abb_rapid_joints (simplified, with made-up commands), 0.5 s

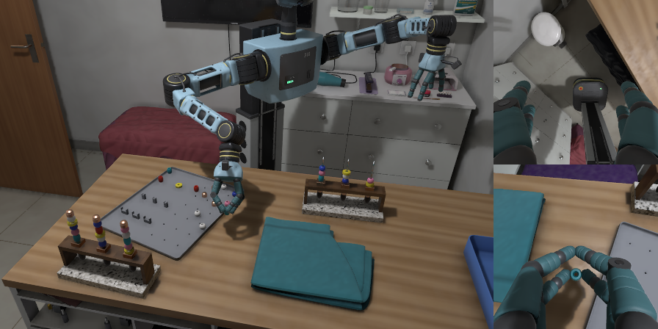R joints 107 100 -115 105 -131 58 -28, 461 -610 948, 47 -45 -76, -69 -72 0, 0, tips 19 -7 130, 19 6 130, -19 15 131, -19 -15 132. L joints 114 27 -96 62 -73 104 -54, 562 184 1139, 0 0 -100, 0 -100 0, 112, tips 19 66 131, 19 -66 131, -19 -66 131, -19 66 131. Torso joints 691. Base. Camera 1225 -1138 1657, -67 53 -52, 62 78 0
T_ROB_R: MoveAbsJ [106.6,99.9,-115.4,104.6,-130.8,58.1,-28.0], v10, fine, tool0;
T_ROB_R: g_MoveTo 0.0;
T_ROB_R: Set_thumb [18.6,-7.1,130.3];
T_ROB_R: Set_index [18.6,6.2,130.2];
T_ROB_R: Set_middle [-18.6,15.0,131.3];
T_ROB_R: Set_ring [-18.6,-14.7,131.5];
T_ROB_L: MoveAbsJ [113.9,27.1,-96.5,62.1,-73.2,103.8,-54.0], v10, fine, tool0;
T_ROB_L: g_MoveTo 111.7;
T_ROB_L: Set_thumb [18.6,66.1,131.0];
T_ROB_L: Set_index [18.6,-66.1,131.0];
T_ROB_L: Set_middle [-18.6,-66.1,131.0];
T_ROB_L: Set_ring [-18.6,66.1,131.0];
Set_torso [691.3];
Set_base [0.0,0.0,0.0];

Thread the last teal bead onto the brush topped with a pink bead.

T_ROB_R: MoveAbsJ [109.8,76.1,-113.4,109.8,-127.9,78.3,-5.3], v300, fine, tool0;
T_ROB_R: Set_thumb [18.6,-5.4,129.6];
T_ROB_R: Set_index [18.6,3.2,128.7];
T_ROB_R: Set_middle [-18.6,9.5,129.4];
T_ROB_R: Set_ring [-18.6,-8.8,129.6];
T_ROB_L: MoveAbsJ [113.9,27.2,-96.5,62.4,-73.2,103.8,-53.9], v10, fine, tool0;
Set_base [0.1,0.0,0.0];
